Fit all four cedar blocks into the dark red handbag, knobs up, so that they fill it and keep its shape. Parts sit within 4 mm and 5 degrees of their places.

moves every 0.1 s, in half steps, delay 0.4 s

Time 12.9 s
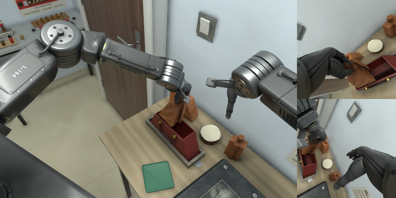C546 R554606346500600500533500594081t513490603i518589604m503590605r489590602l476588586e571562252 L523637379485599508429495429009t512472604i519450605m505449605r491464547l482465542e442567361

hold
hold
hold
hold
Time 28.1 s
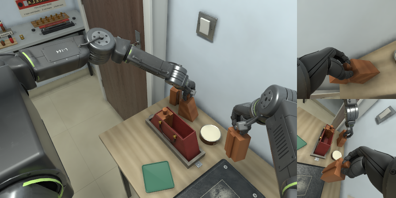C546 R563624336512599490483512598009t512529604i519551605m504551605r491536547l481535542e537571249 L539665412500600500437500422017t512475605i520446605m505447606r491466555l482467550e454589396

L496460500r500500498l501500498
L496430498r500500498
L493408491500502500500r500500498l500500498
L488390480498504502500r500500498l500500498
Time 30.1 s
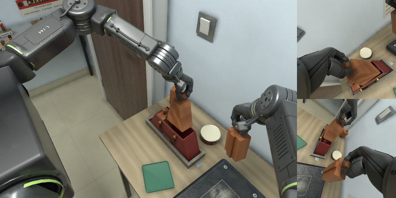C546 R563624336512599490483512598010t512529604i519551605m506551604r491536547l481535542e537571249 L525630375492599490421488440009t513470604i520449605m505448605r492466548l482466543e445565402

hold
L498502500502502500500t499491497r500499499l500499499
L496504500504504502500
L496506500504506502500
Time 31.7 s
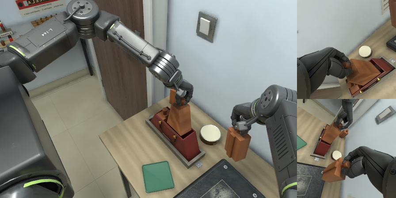C546 R563624336512599490483512598010t512529604i519551605m506551604r491536547l481535542e537571249 L526636376492599494419490443009t513470604i520450604m505448605r492465547l482465542e446568402

L483502488
L489502493
hold
hold
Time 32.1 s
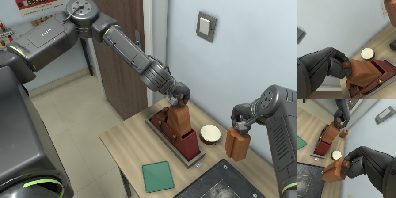C546 R563624336512599490483512598010t512529604i519551605m506551604r491536547l481535542e537571249 L523638374503600503418504442009t513470604i520450604m505448605r492465547l482465542e445568403

hold
L501510494500498498500e511506493
L503524488e520512486
L510542481
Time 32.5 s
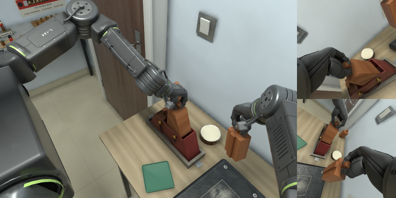C546 R563624336512599490483512598010t512529604i519551605m506551604r491536547l481535542e537571249 L522638373505600504418507442009t513470604i520450604m505448605r492465547l482465542e445568403

L515550476502498500500
L520556470
L520558468
L520556470502500500500
Rt501509497i500496499m499495499 L515550474e532536470
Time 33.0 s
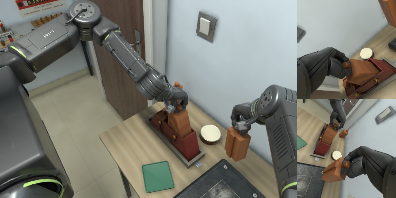C546 R563624336512599490483512598010t512529604i519551605m506551604r491536547l481535542e537571249 L523642371506600504419507442009t513470604i520450604m505448605r492465547l482465542e448570401

L513544479e527530473
L510538483
L508530487
Rt501510497i499494498m500494497 L505520489
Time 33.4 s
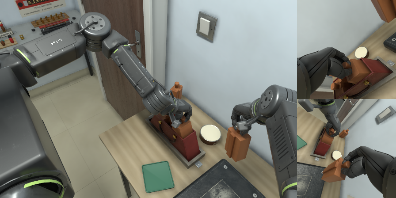C546 R563624336512599490483512598010t512529604i519551605m506551604r491536547l481535542e537571249 L527653366505600505420507441009t513470604i520450604m505448605r492465547l482465542e454578396

hold
L498502496
hold
hold
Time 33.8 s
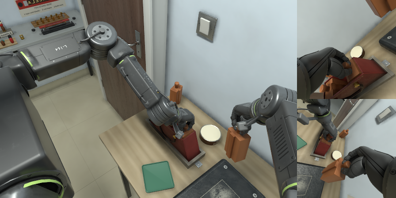C546 R563624336512599490483512598009t513529604i520551605m505551605r491536547l481535542e537571249 L530660363505600506419507441009t513470604i520450604m505448605r492465547l482465542e458583392

hold
L498498500
L498500500t499493498i499502500m500505498r500499500
Lt500498499i500501500m500502499
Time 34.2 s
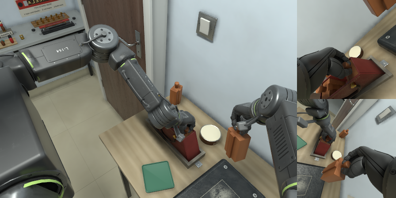C546 R563624336512599490483512598009t513529604i520550605m505550605r491536547l481535542e537571249 L530662362505600506419508441009t513470604i520450604m505448605r492465547l482465542e459584391

Lt500501500i500499500m500499500r500501500
Lt500501500m500499500r500501500
Lt500501500i500498500m500498500
Lt500502500i500497500m500498500
Lt500507500i500494500m500494500r500500501l500500501
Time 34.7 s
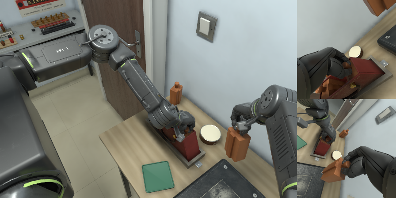C546 R563624336512599490483512598009t513529604i520550605m505550605r491536547l481535542e537571249 L530662362505600506419508441010t513471604i520449605m505448605r492464547l482465542e459584391

Lt500508500i500493500m500493500r500501503l500501503
Lt500507500m500495500r500501506l501501505
Lm500498500l500501504
R496494502 L496496502i500498500l500500502
R489482507500506500500 L495482505498500502500r500500502l500500501
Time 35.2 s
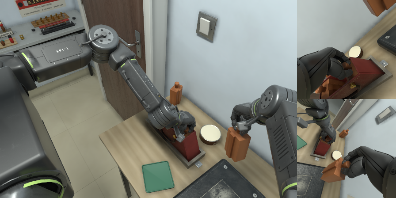C546 R563624336512599490483512598009t513529604i520550605m505550605r491536547l481535542e537571249 L530662362505600506419508441017t513474604i520446605m505444605r492465547l482465543e459584391

R480470516502514500500 L492464513496502503500t500501500r500500503l501501503
R461466536502532500500 L486448535493502505500
R443468556504550502500 L477440558493504507500e454454547
R429476574504564502500 L466444582493506505500e441454555
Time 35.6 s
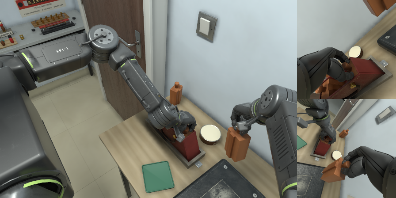C546 R563624336512599490483512598009t513529604i520550605m505550605r491536547l481535542e537571249 L530662362505600506419508441029t512481604i520440605m505439605r492466553l482467547e459584391

R422484581504570502500 L460452600496508503500e428460560
R419492583504572502500 L456464612496508503500e422472559
R418498581502572502500 L454472615498506502500e419480555
R420504579502572500500 L454476615500506500500e418482548
